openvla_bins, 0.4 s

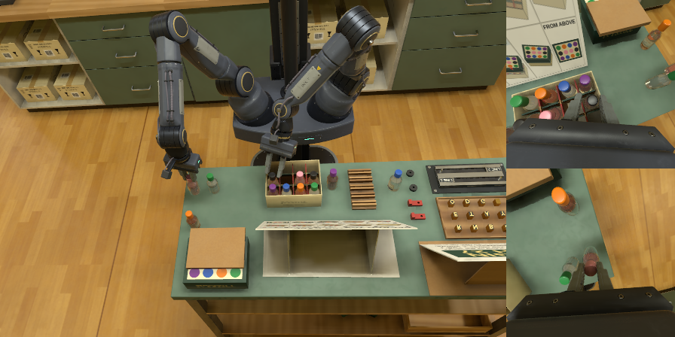R -216 30 1377, 10 55 83, -96 -17 23, 22. L 69 10 1352, -15 89 43, -90 -30 31, 33. Base. Camera 1255, -10 -55 -83

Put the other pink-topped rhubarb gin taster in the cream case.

166 114 64 126 115 108 0 190 116 105 150 115 104 92 128 128 128
